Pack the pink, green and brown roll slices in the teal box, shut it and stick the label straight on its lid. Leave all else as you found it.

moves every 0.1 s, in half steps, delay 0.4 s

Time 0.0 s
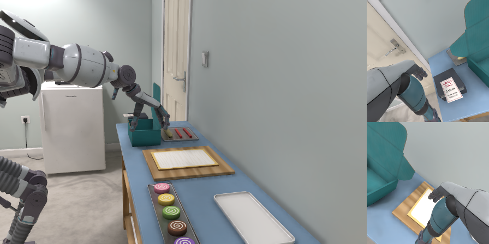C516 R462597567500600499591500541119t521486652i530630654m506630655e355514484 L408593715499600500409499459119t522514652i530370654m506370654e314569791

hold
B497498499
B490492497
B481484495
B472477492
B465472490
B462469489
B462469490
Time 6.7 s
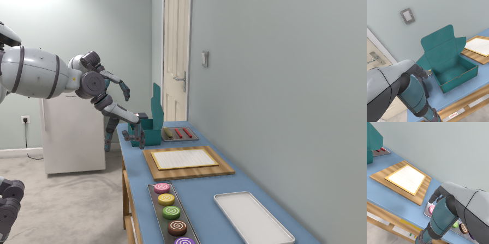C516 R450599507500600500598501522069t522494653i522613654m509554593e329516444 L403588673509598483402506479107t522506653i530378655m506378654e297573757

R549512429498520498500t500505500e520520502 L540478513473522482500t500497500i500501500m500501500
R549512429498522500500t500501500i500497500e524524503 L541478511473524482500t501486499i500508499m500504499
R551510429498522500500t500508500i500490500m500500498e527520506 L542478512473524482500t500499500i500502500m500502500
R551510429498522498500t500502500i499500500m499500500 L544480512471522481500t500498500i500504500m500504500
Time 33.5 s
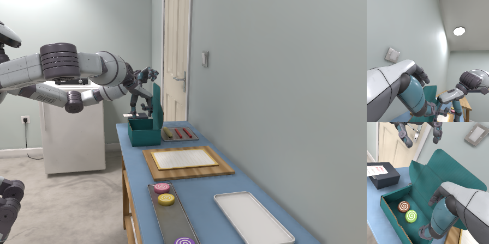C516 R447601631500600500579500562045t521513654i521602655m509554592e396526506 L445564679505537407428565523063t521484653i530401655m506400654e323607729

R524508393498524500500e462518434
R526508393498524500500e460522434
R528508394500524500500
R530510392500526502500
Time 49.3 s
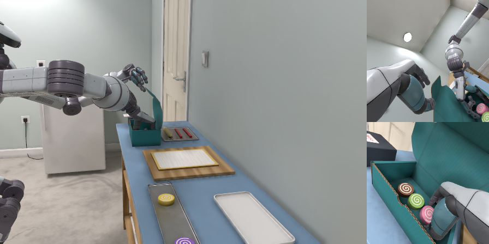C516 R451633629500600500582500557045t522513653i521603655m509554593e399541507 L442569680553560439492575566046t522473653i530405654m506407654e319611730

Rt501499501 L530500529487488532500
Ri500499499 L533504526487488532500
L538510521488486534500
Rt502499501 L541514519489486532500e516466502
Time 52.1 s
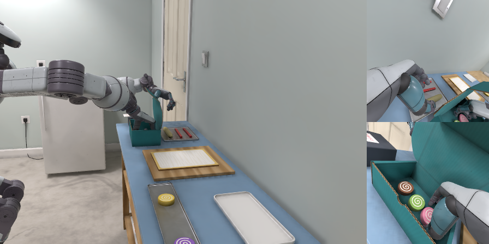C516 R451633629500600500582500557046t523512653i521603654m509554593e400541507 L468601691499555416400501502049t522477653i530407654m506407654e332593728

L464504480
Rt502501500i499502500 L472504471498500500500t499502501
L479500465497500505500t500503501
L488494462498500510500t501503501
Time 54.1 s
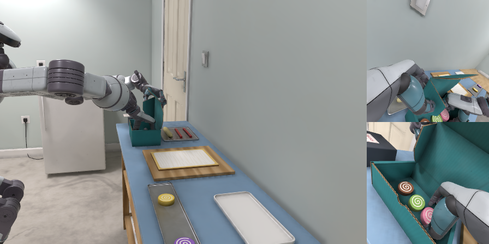C516 R451633629500600500582500557041t522516653i522600654m509554590e400540508 L457594671497554416400501504044t520476653i530411654m506410654e323596735

Rt499498500m500501500 L507498489500496502500i500499500m500504500
Ri500503500m500501502 L508500494500496502500m500504500
Rt499497500m500500503 L506500499500498502500m500504500
Rm500500503 L506502499500498502500m500504500
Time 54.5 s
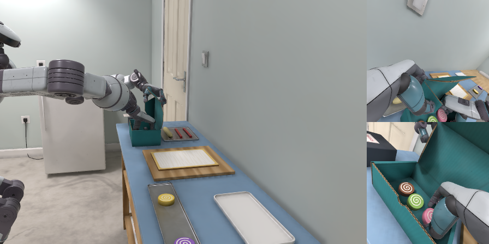C516 R451633629500600500582500557038t522518653i521598654m509554585e400540508 L457592667499555416400501502042t519478653i530415654m506415654e324595734

Ri500503501m500500503 L506502501500498502500m500504500
L506502501500498502500i500499500m500501500
Rm500500502 L506502501500496502500t502485498i500507499m500502499
L508502502t503472494i500515496m500506497
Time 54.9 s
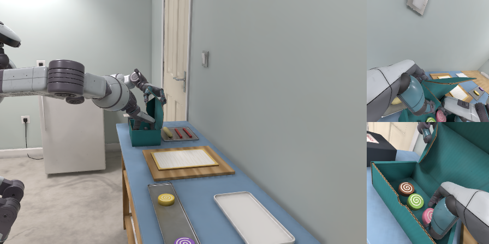C516 R451633629500600500582500557039t522518653i522598654m509555587e400540508 L458592666500554416400499500040t520478653i530414654m506420654e325594734

L508502502500498502500t504463490i499521494m500510496
Rm500500501 L506502501499498504500t502474492m500511495
L505502503t501483495i500516495m500513496
L505502505500498502500t501487496i500514496m501511497
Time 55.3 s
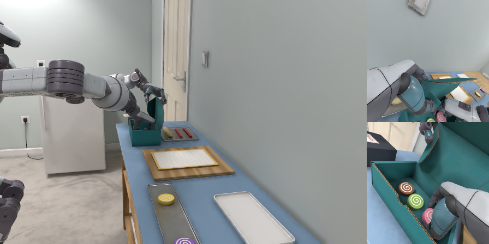C516 R451633629501600500582499557039t522517653i522598655m509554590e399540508 L459592666501554416400498498032t521472653i530417654m506422654e325594734

L507502504500498502500t501485495i500515495m501512496
Lt500485495i500514495m501512496
Lt500486495i500513496m500511496
Lt499491498i500509498m500509497
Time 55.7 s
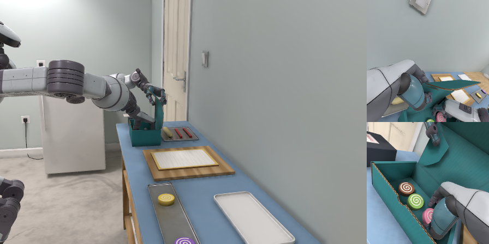C516 R451633629501600501582499557039t522517653i522598655m509554591e399540507 L460592666501554416400496497003t522453649i530428651m506430652e326594733

Li499508497
Lt499486496i499510496m501509496
Lt500482494i499512495m501510495
Lt500479492i500513494m500511494
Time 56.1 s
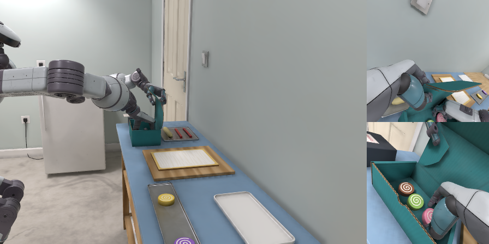C516 R451633629501600500582499557039t522517653i522598655m509554591e400540508 L461592666501554416400496496002t522455650i530431652m506432653e326593733

Lm500511494
Lt500476491i500517493m501515493
hold
L502504500
hold
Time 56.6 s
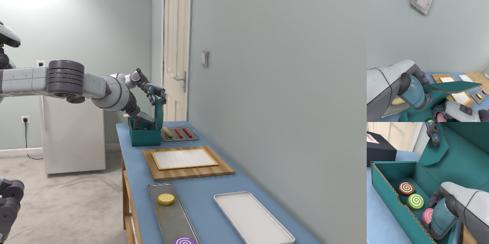C516 R451633629501600500582499557039t522517653i522598655m509554591e400541508 L461592666501554416400496496002t522455651i530432652m506433653e326593733

hold
L502512498
R500512498 L502518498
R500496498 L502526498
R500478498e497492493 L502532498t498475490i498515493e495506503
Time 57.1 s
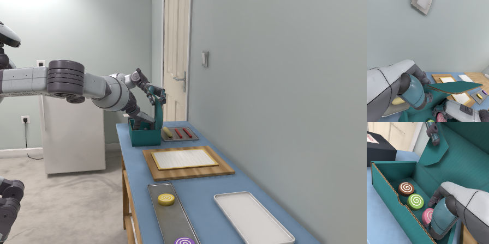C516 R451633629501600500582499557039t522517653i522598655m509554591e399541507 L461592666501554416400496496002t523456651i532433652m508434654e326593733

R500454500500500498500m500500502e492484488 L502532498t502472489m498511495e495506503
R498438500501500494500t500498500i500502499e489476483
R497422497502502490500e485468476
R492412490505502487500i500501500e479466467
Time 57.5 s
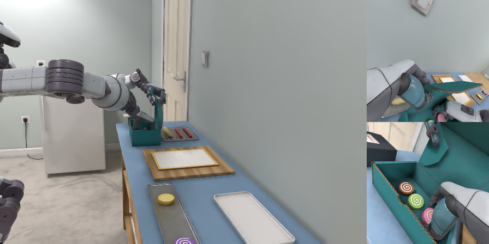C516 R451632628500600500582500557042t521515653i522601655m509554591e399540507 L461592666502553415400497496002t524456651i532433652m509434654e326594733

R487416468511504486500e467480437
R485426447520506486500e455500410 L501530496
R493442429525510487500e446520396
R504456417527510488500e437532389
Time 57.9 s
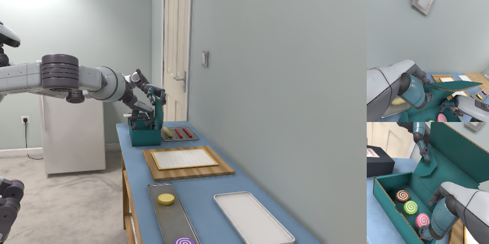C516 R449616628506600502582494557045t521514653i521603654m509554592e397535504 L461592667502553415400497496001t526455651i532432653m506434654e326593733

R520468412530512486500e432544392
R536476414530512486500e433550405
R547482420530512486500e440552421
R556486433530512486500
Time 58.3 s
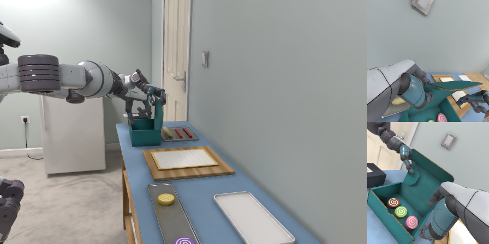C516 R447600616518597516584476550045t521513653i521603655m509554592e388535486 L461593667502553415400497496001t526455651i532432653m506434654e326594734

R566486453530512484500
R576490474528512484500
R587492495528514484500
R598492510529514482500
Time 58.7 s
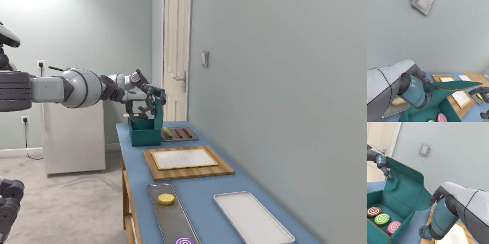C516 R455593599531589534584458535045t521513653i521603655m509554592e374544466 L461593667502553415400497496001t526455651i532432653m506434654e326594734

R602494519527512479500e540528540
R599494526527512481500e548514552
R584490547519508488500e555506564
R566488564510506492500e554504568
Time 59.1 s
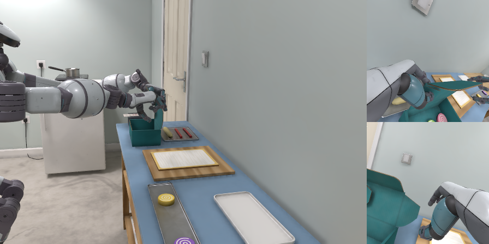C516 R471589595544575548580442516045t521513653i521603655m509554593e371551462 L461593667502553415400497496001t526455651i532432653m506434654e326593734

R540494548
R518500518502502498500
hold
hold
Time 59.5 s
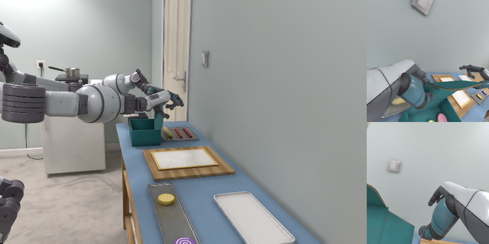C516 R490586603555562556574433501045t521513653i521603655m509554593e381554472 L461593667502553415400497496001t526455651i532432653m506434654e326594734

hold
hold
R505506503
R507508504
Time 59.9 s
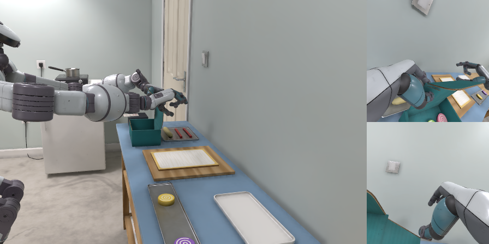C516 R493584606557560556573432499045t521513653i521603655m509554593e385555478 L461593667502553415400497496001t526454651i532432653m506434654e326594734

R509510504
hold
hold
hold
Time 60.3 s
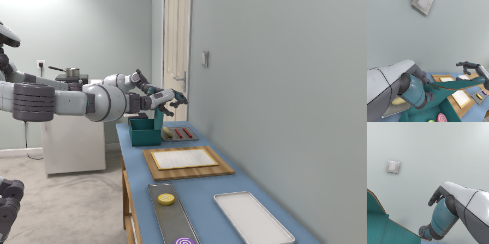C516 R493585607557560556573432499045t521513653i521603655m509554593e385555478 L461593667502553415400497496001t527454651i532432653m506434654e326594734

R476514468496500501500
R448522441492498506500
R423522442483496513500
R407520467476494517500
R401520486470492522500
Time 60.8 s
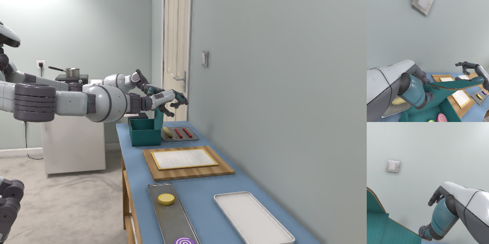C516 R494585607557560556573432499045t521513653i521603655m509554593e386555479 L461593667502553415400497496001t527454651i532432653m506434654e326594734

R405522493468492524500
R416522508466492523500
R426524528465492521500e511456517
R438526556465492521500e538448552
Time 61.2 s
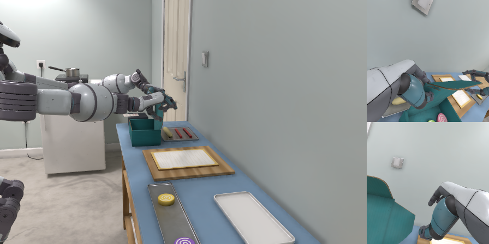C516 R478589597551570550577437508045t521513653i521603655m509554593e376551467 L461593667502553415400497496001t527454651i532432653m506434654e326594734

R450530575465492521500e557440583
R463532590463494518500e569436604
R473538594463494518500
R493548593465494519500
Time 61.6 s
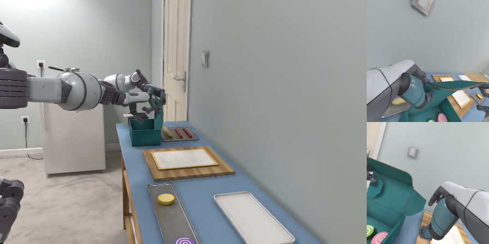C516 R458593597537586534585453525045t521513653i521602655m509554593e373542466 L461593667502553415400497496001t527454651i532432653m506434654e326594734

R512558585467494517500
R523568563476496517500
R524572538484498517500
R521572515493498515500
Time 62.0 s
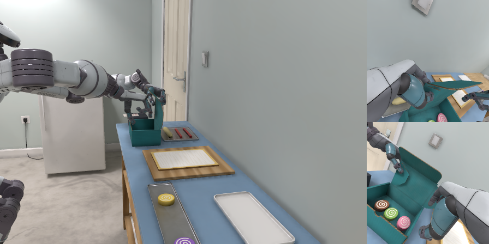C516 R448600614524596512588473539045t521513653i521602655m509554593e387529486 L461593667502553415400497496001t527454651i532432653m506434654e326594734

R518568504497498512500e516530522
R515560497498500508500e512536509
R509552498e509528506
R506544499500500502500
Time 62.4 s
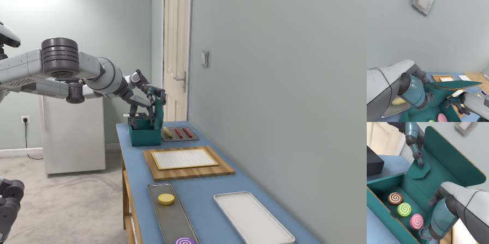C516 R450614627511599494589493545045t521513653i521602655m509554593e397524510 L461593667502553415400497496001t527454651i532432653m506434654e326594734

R504538499
R504524499
hold
hold
